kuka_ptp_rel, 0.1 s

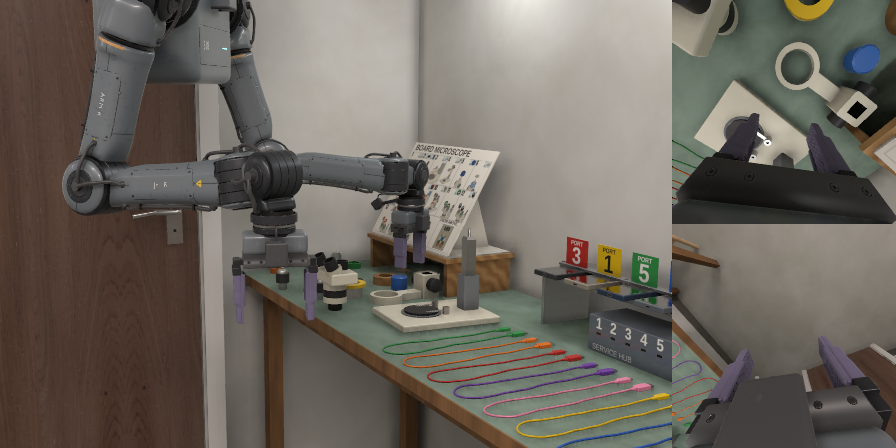R joints -21 -4 20 122 21 -101 34, 269 -379 194, 0 0 -100, -96 -27 0, 94. L joints 11 2 15 77 44 -88 -91, 448 401 117, 0 0 -100, 54 84 0, 67. Torso joints 650. Base. Camera 505 -1591 528, -12 98 -16, 99 12 0

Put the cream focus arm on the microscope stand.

L: PTP_REL {A1 0.62, A2 0.61, A3 1.44, A4 -0.76, A5 -2.92, A6 -0.03, A7 -2.64}
